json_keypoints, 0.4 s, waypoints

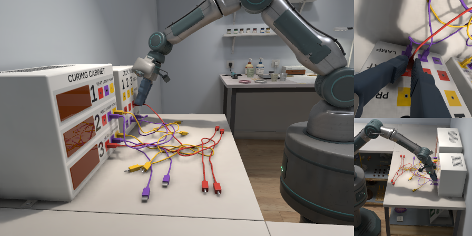R 724 185 108, 28 30 -91, -40 90 17, 12. Base. Camera 164 904 314, 45 -84 -30, -88 -47 -3
{"arm": {"points": [690.1, 149.2, 217.7, 730.4, 170.6, 105.5, 717.8, 199.1, 110.9]}, "base": [0.0, 0.0, 0.000]}

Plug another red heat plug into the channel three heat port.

{"arm": {"points": [697.7, 153.9, 217.3, 736.9, 180.4, 106.5, 729.0, 198.5, 109.9]}}
